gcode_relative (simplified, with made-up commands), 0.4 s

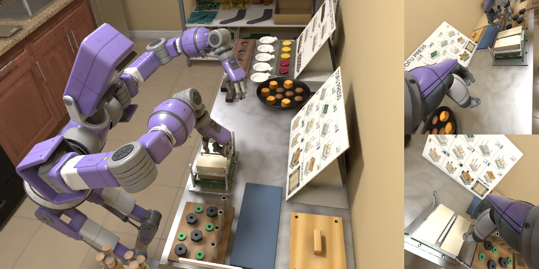R 485 43 142, -17 0 -99, 98 1 -17, 27, tips 15 17 125, 15 75 125, 6 44 75, -10 40 66. L 494 363 150, 1 -1 -100, -70 71 -1, 42, tips 15 -18 125, 23 -76 125, 6 -75 126, -10 -40 66. Base. Camera 705 -759 936, -24 72 -65, 97 23 -10

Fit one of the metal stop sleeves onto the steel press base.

T1 G91 G1 X18.8 Y-54.7 Z3.4 A0.5 B-3.8 C0.1 S21.0
T1 M100 (thumb) -0.1 0.9 0.1
T1 M100 (index) 0.0 0.1 0.0
T1 M100 (middle) -0.2 0.2 -1.1
T1 M100 (ring) -1.1 0.1 -0.2
T2 G91 G1 X0.0 Y0.0 Z0.0 A0.0 B0.0 C0.0 S42.7
